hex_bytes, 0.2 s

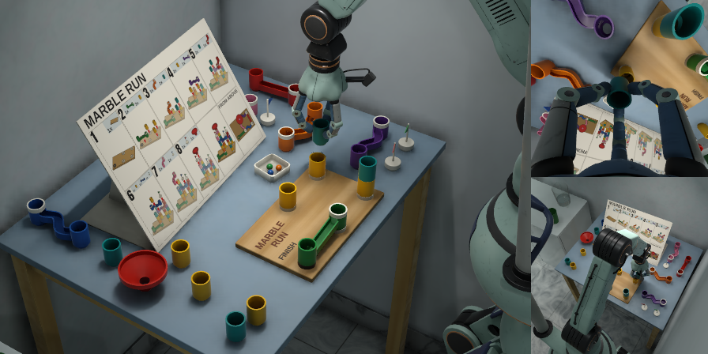R 105 1072 1419, 0 100 1, -47 1 -88, 28, tips 0 -22 145, 18 11 145, -19 10 145. Base. Camera 1202, -1 65 76, 100 1 0

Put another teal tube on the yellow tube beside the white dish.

81A88D8107EB8007EEE8D800800800800800800800800800800800800
